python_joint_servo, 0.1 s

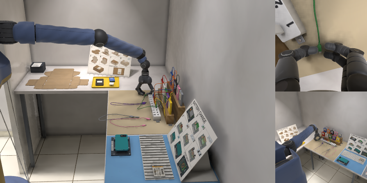R joints 80 65 -125 36 -56 28 -1, 602 -1052 4, 0 -4 -100, 29 96 -4, 16, tips 0 -20 159, 15 18 160, -15 18 160. Torso joints 852. Base. Camera -1538 -1182 1012, 91 8 -42, 10 -99 3
arm.servo_j([1.397, 1.143, -2.183, 0.637, -0.972, 0.497, -0.019])
arm.gripper.move(0.016)
arm.move_thumb(0.000, -0.020, 0.159)
arm.move_index(0.015, 0.018, 0.160)
arm.move_middle(-0.015, 0.018, 0.160)
torso.move(0.852)
base.move(0.000, 0.000, 0.000)

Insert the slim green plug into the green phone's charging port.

arm.servo_j([1.417, 1.165, -2.170, 0.697, -0.977, 0.460, -0.092])
arm.move_index(0.015, 0.019, 0.160)
arm.move_middle(-0.015, 0.019, 0.160)
